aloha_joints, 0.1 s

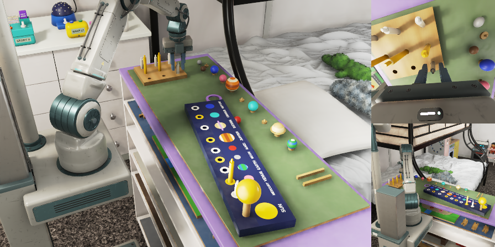R joints -36 38 0 84 0 58 138, 526 345 55, 0 0 -100, 98 -20 0, 29. Torso joints 543. Base. Camera -49 -999 754, 34 76 -56, 91 -42 -1
[-0.634, 0.656, 0.002, 1.466, 0.004, 1.020, 2.408, 0.26, 0.543, 0.000, 0.000, 0.000]

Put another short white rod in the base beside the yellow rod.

[-0.634, 0.656, 0.002, 1.464, 0.004, 1.023, 2.408, 0.00, 0.543, 0.000, 0.000, 0.000]
